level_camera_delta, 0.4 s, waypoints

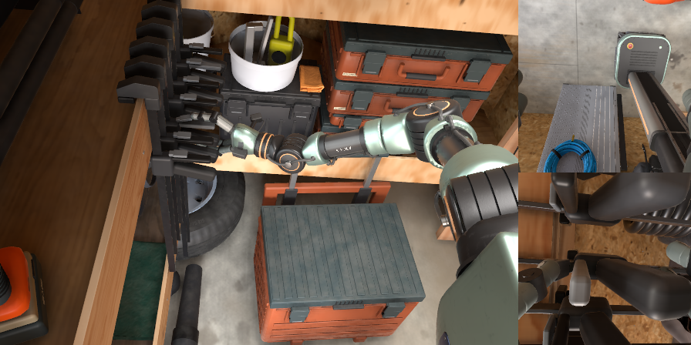R -73 816 788, -93 10 36, 15 98 13, 83, tips 0 -46 144, 12 57 145, -12 51 146. L 77 565 -230, 0 100 0, 1 0 100, 126, tips 0 75 145, 12 -74 147, -12 -74 147. Camera 1901, 6 77 63, 100 -8 0

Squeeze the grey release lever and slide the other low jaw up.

R486472499500500497498t500497502i500494501m500496501 L497501499500500500500
